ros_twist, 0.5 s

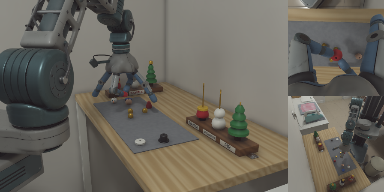R 546 -91 63, 1 0 -100, 100 10 1, 22, tips 0 -20 128, 112 0 148, 0 20 128, -112 0 148. Camera -289 -586 370, 85 43 -30, 44 -90 -2

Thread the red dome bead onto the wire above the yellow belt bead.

twist: {linear: {x: 0.009, y: -0.204, z: 0.131}, angular: {x: 0.00, y: 0.00, z: 0.00}}
gripper: {position: 0.007}
thumb: {thumb_x: 0.000, thumb_y: 0.002, thumb_z: -0.002}
index: {index_x: -0.012, index_y: 0.000, index_z: 0.008}
middle: {middle_x: 0.000, middle_y: -0.005, middle_z: -0.005}
ring: {ring_x: 0.011, ring_y: 0.000, ring_z: 0.006}
